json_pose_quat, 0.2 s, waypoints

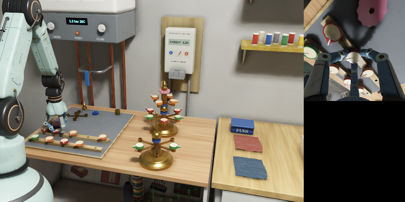R 368 61 36, 0 0 -100, 41 -91 -1, 30, tips 0 -24 146, 20 11 146, -19 11 146. Base. Camera -695 -660 676, 90 23 -38, 25 -97 0
{"arm": {"position": [0.368, 0.061, 0.036], "rotation": [0.003, -0.978, -0.208, 0.001], "gripper": 0.030, "thumb": [0.000, -0.024, 0.146], "index": [0.020, 0.011, 0.146], "middle": [-0.019, 0.011, 0.146]}, "base": [0.000, 0.000, 0.000]}

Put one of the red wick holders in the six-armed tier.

{"arm": {"position": [0.363, 0.024, 0.082], "rotation": [0.002, -0.988, -0.151, 0.000], "gripper": 0.016, "thumb": [0.000, -0.016, 0.143], "index": [0.009, 0.005, 0.141], "middle": [-0.007, 0.005, 0.141]}, "base": [0.001, 0.000, 0.000]}
